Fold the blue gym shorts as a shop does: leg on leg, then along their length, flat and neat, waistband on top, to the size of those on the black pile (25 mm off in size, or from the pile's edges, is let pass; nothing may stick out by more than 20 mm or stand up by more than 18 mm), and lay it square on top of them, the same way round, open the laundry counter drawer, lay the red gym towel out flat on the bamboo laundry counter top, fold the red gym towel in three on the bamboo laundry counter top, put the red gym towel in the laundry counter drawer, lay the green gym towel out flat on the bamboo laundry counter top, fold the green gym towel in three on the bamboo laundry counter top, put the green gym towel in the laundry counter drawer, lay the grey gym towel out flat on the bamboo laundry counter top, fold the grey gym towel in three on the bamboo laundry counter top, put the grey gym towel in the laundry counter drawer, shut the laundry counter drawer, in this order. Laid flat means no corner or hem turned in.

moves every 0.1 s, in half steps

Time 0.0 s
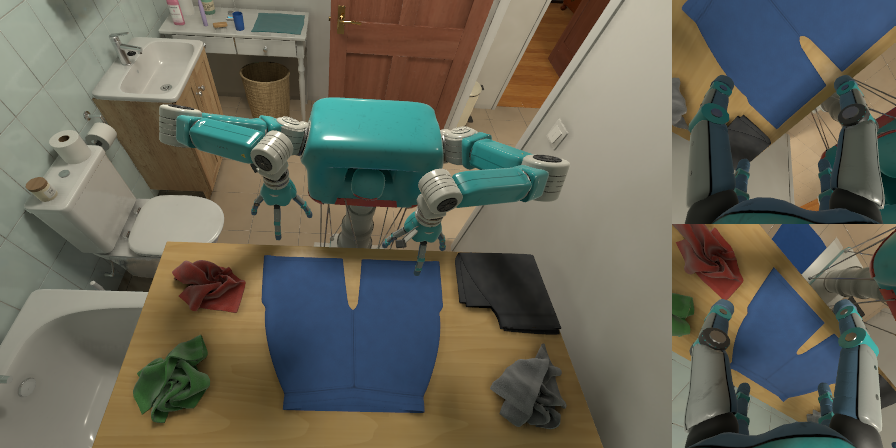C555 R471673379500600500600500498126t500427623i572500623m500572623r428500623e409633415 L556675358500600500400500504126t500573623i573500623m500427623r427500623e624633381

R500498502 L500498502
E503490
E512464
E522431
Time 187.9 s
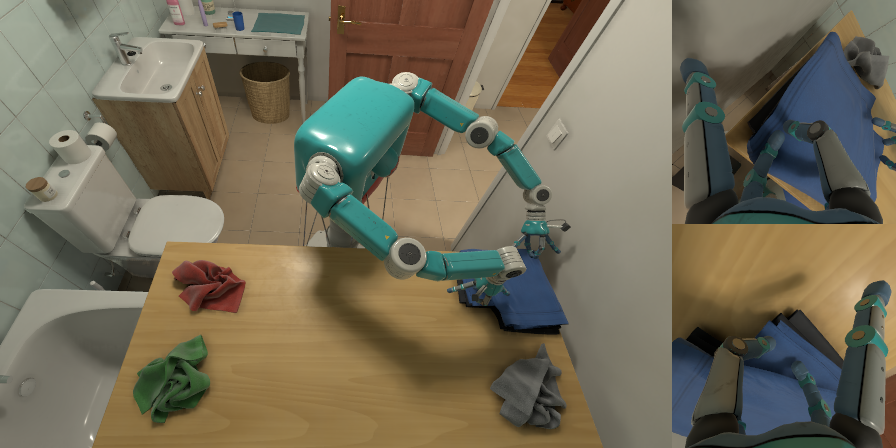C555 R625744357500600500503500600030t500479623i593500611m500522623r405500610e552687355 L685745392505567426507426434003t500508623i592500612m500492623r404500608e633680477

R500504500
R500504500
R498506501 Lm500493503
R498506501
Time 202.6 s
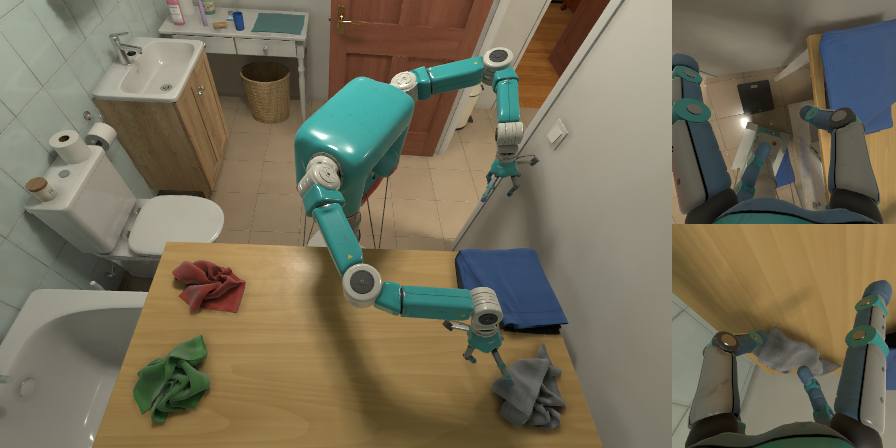C555 R611728306531591472589483542050t500469623i594500611m500532623r405500609e523684333 L651711441522595477554469422050t500532623i596500608m500468623r404500608e644648524

L445476568531508525500e505520526
L452472563528512523500e505520520
L457474556524514520500e503516516
L466478546518512516500e501510513
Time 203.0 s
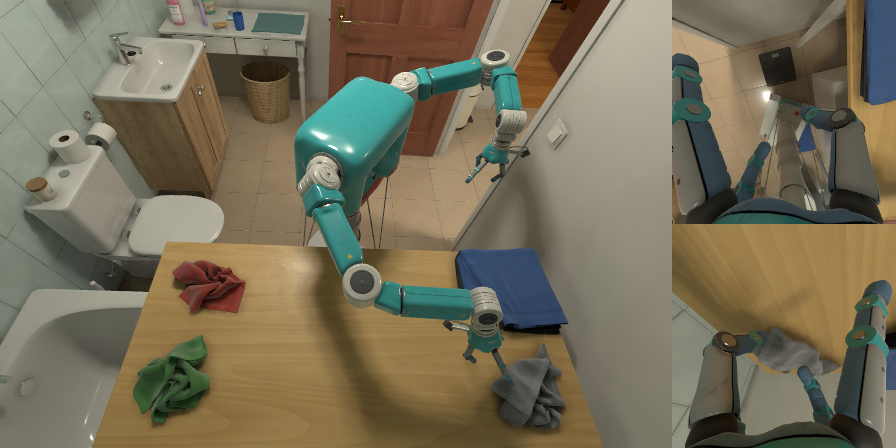C555 R611728306531591472589483542050t500469623i594500611m500532623r405500609e523684333 L641706454505600495549493413050t500532623i596500608m500468623r404500608e645652529

L476482535514508511500e501508513
L486488522510506507500e502506504
L493494510
hold
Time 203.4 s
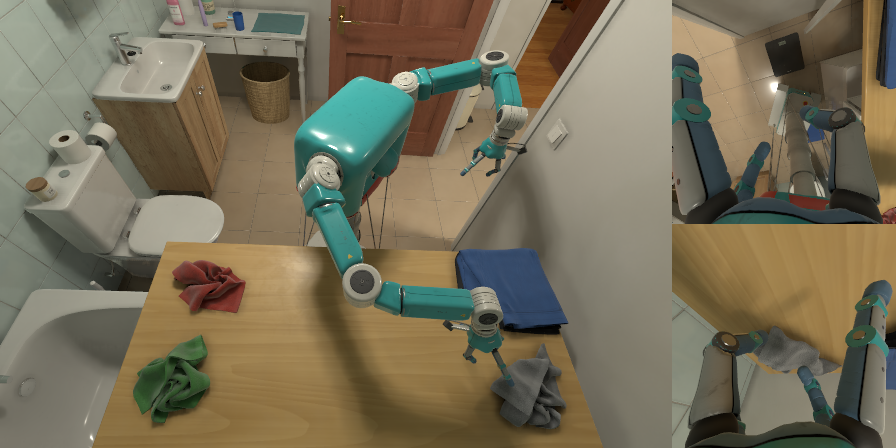C555 R611728306531591472589483542050t500469623i594500611m500532623r405500609e523684333 L638704458500600500546500411050t500532623i596500608m500468623r404500608e645653531

hold
hold
R499496503496492502500t500505500i502500498m500495500r499500499
R499496503494486505500
R498496501494484505500
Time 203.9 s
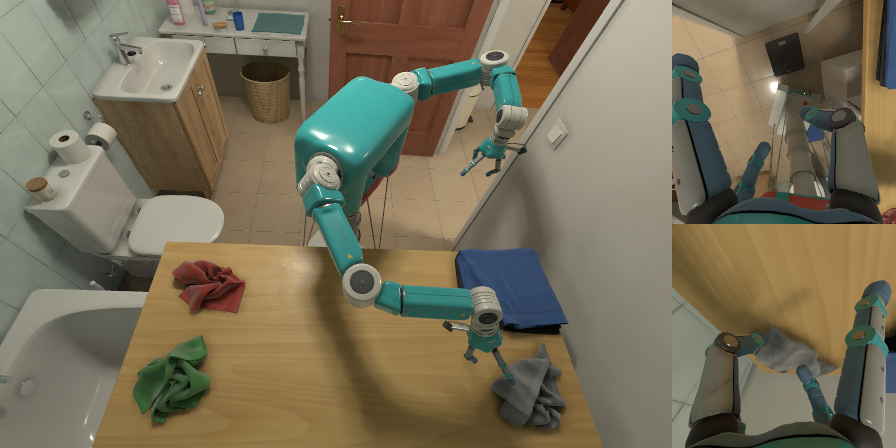C555 R611728306531591471587486547044t500472623i593500611m500529623r405500609e523683333 L638704458500600500546500411050t500532623i596500608m500468623r404500608e645653531

R498498501492482506500t500509497i502500498m500487496r500500499
R498498501492482506500t500501500i503500497m500499500r499500499
R499496503492482506500t500499501r498500498
R499496503490480507500
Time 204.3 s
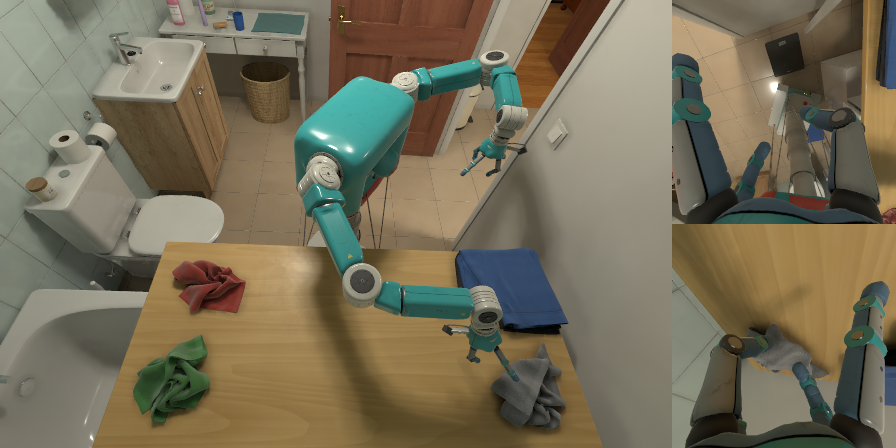C555 R611728306531590470580493559035t500476623i593500612m500524622r406500611e522683333 L638704458500600500546500411050t500532623i596500608m500468623r404500608e645653531

R499498503490478507500
R499498503491478509500t500499500r497500497
R499498503489478509500
R499498503488476508500
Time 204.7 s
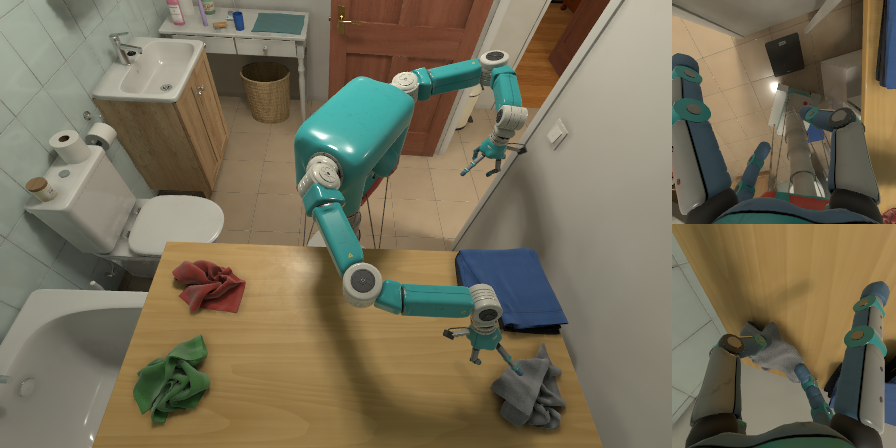C555 R611728306530590468569503572040t500474623i593500612m500526623r406500610e523682333 L638704458500600500546500411050t500532623i596500608m500468623r404500608e645653531

R499500503488476508500r497500497
R498500501489476509500
R501498502489474509500
R499498503489474509500
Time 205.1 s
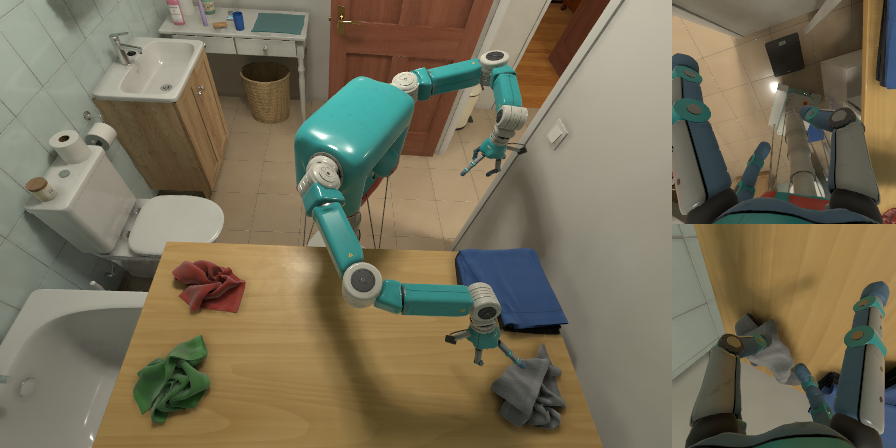C555 R612729307531589466553514583040t500473623i593500612m500526623r406500610e522682333 L638704458500600500546500411050t500532623i596500608m500468623r404500608e645653531

R498500501489474509500
R498500501486474508500
R501500502486474508500
R499500503487472510500
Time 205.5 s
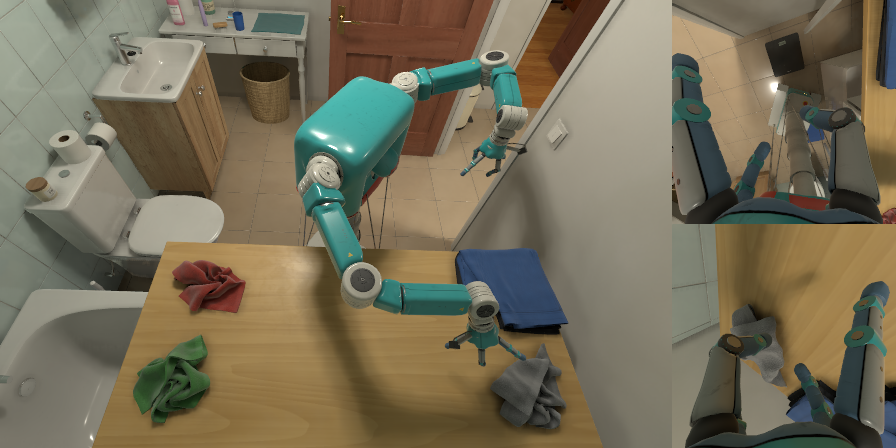C555 R612729307532587463535525590040t500473623i593500612m500526623r406500610e522681333 L638704458500600500546500411050t500532623i596500608m500468623r404500608e645653531

R498500501487472510500
R500500500487472510500
R501502502487472510500
R501502502487472510500
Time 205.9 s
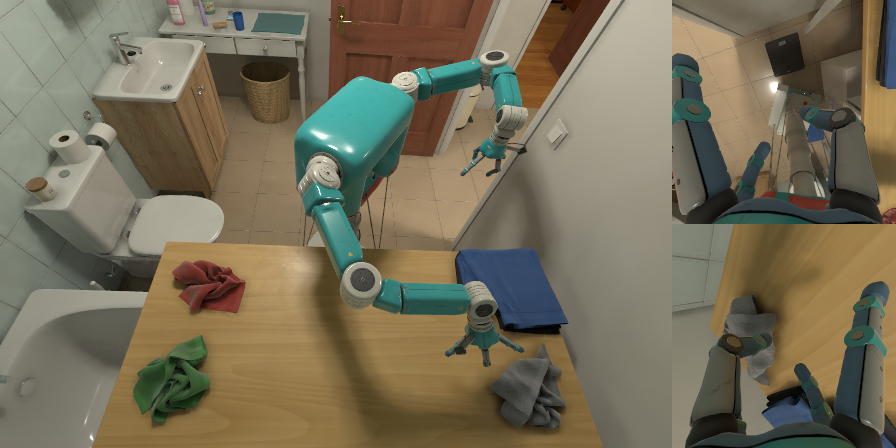C555 R612730307533586462512536592040t500473623i593500612m500526623r406500610e521681333 L638704458500600500546500411050t500532623i596500608m500468623r404500608e645653531

R499502503487472510500
R501502502486472508500
R501504502486472508500
R498504501487472510500e495492498
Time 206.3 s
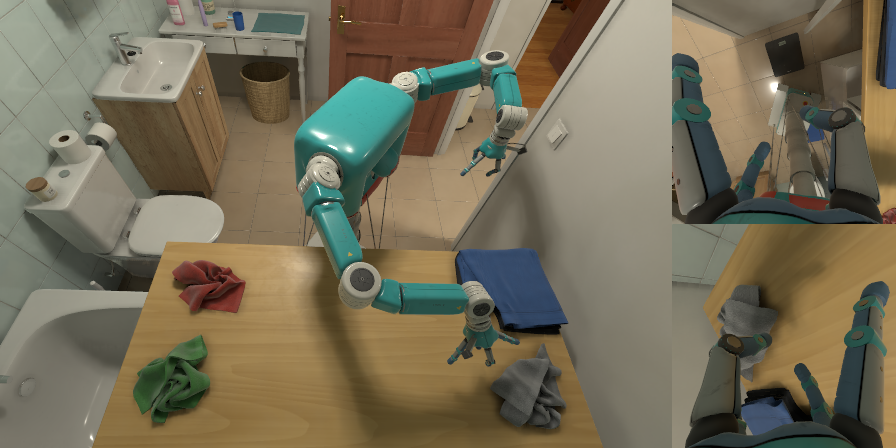C555 R612732307536585460490546588040t500473623i593500612m500526623r406500610e521681332 L638704458500600500546500411050t500532623i596500608m500468623r404500608e645653531

R500502500487470510500
R501502502487472510500
R501506502487472510500
R500506500487472510500
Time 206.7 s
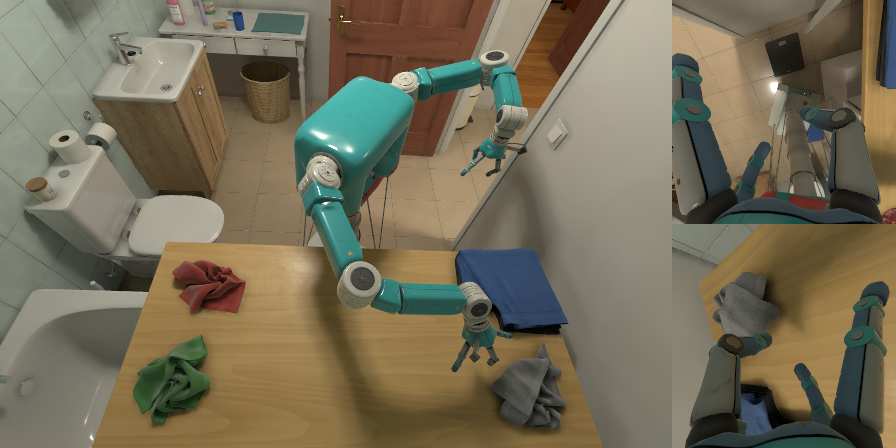C555 R613733307538583460467553578040t500473623i593500612m500526623r406500610e520680332 L638704458500600500546500411050t500532623i596500608m500468623r404500608e645653531

R500504500487472510500
R501504502487472510500
R503504501488474508500
R503506501489478505500
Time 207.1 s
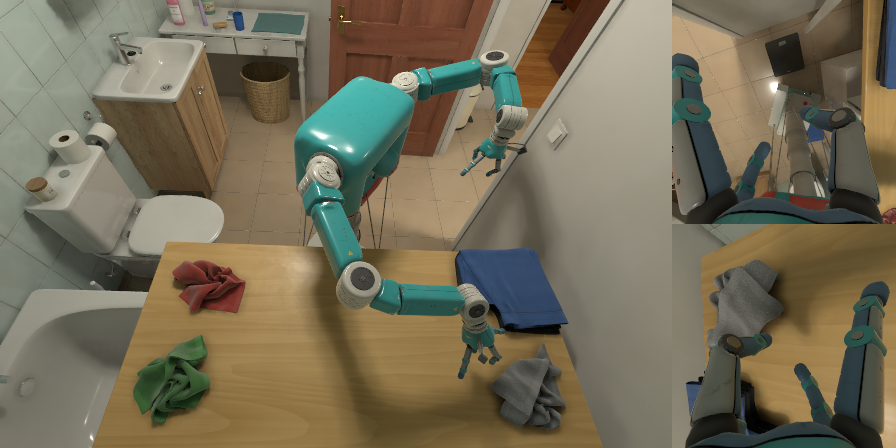C555 R614735307540582460448557564040t500473623i593500612m500526623r406500610e520680332 L638704458500600500546500411050t500532623i596500608m500468623r404500608e645653531

R504510498488484503500
R508518494490492498500
R516528491493498494500
R522534486492500493500
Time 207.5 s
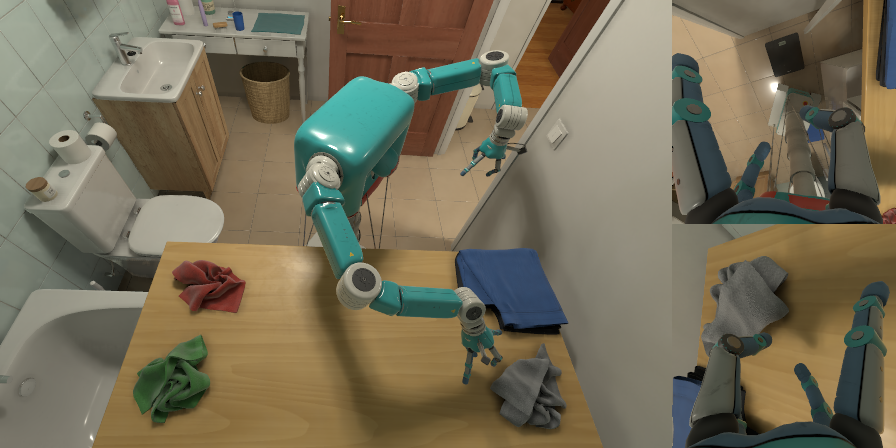C555 R616739305544579457444561556040t500473623i593500612m500526623r406500610e521682333 L638704458500600500546500411050t500532623i596500608m500468623r404500608e645653531

R529536481491500491500
R530534478491500491500
R528532479492500493500
R527524477493500494500
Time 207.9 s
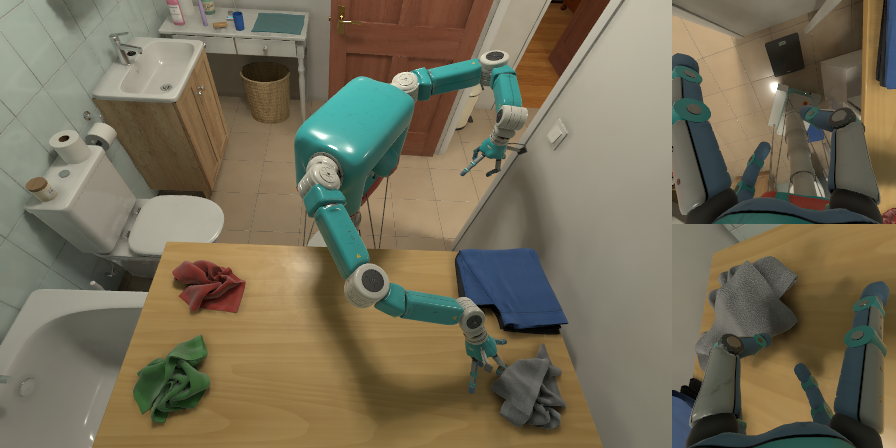C555 R623747301549573453448568552040t500473623i593500612m500526623r406500610e527689336 L638704458500600500546500411050t500532623i596500608m500468623r404500608e645653531

R525518478493500494500
R525510478
R522506477
R522502477
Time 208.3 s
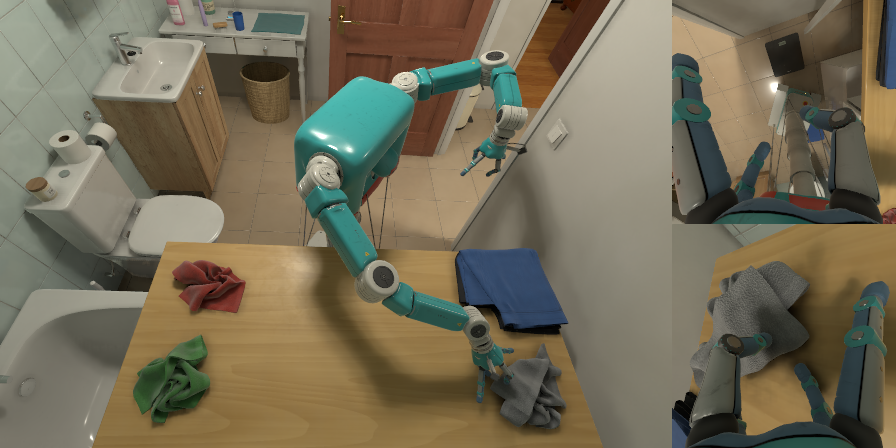C555 R629751295550571451449571550040t500473623i593500612m500526623r406500610e534692341 L638704458500600500546500411050t500532623i596500608m500468623r404500608e645653531

R521498479
R521496479
R518496481
R510496489
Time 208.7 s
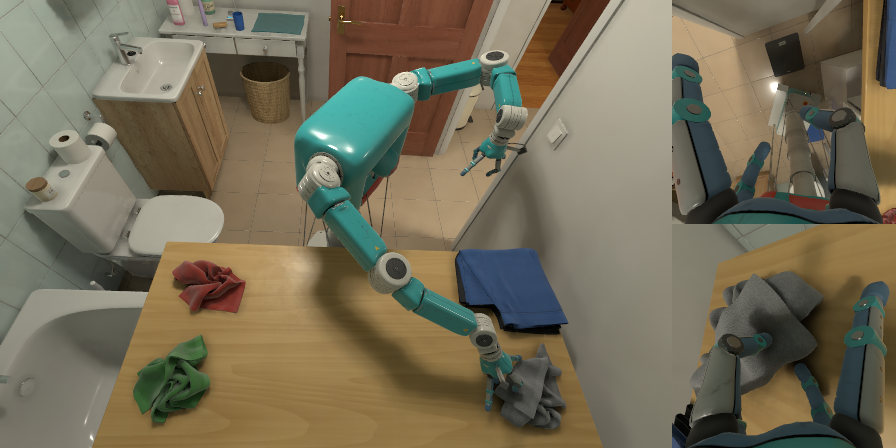C555 R634751290551571451449571550040t500473623i593500612m500526623r406500610e544694348 L638704458500600500546500411050t500532623i596500608m500468623r404500608e645653531

hold
R498498501
hold
hold
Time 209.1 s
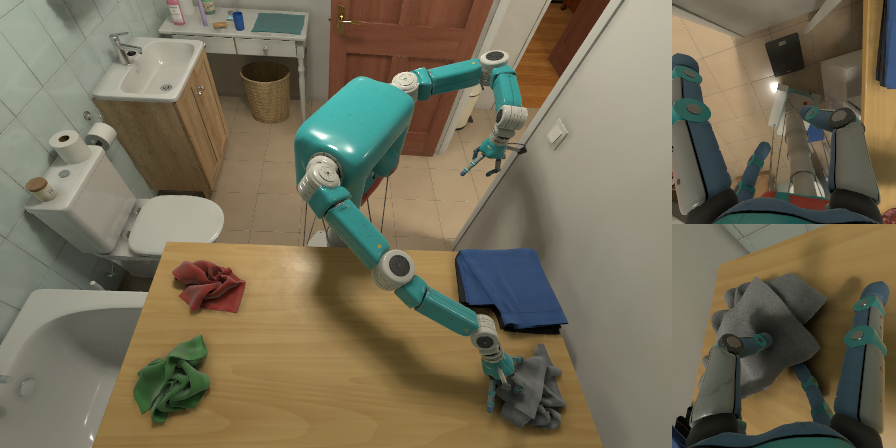C555 R634751290551571451450571549040t500473623i593500612m500526623r406500610e545694350 L638704458500600500546500411050t500532623i596500608m500468623r404500608e645653531

Rt500504500m500497500r498500498
Rt500505500m500496500
Rt500505500m500496500
Rt500505500m500496500
